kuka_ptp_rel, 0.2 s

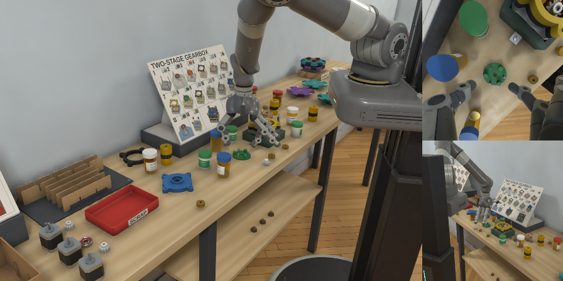R joints -40 61 -57 132 72 55 79, 428 -84 64, 0 0 -100, -100 -7 0, 68, tips 0 -47 176, 30 125 157, 0 44 178, -30 123 159. Torso joints 892. Base. Camera 363 1117 647, 13 -89 -44, -99 -15 1

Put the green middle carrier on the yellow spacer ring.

PTP_REL {A1 1.32, A2 1.28, A3 1.39, A4 -0.17, A5 2.35, A6 -0.41, A7 -1.94}
GRIP(68.2)
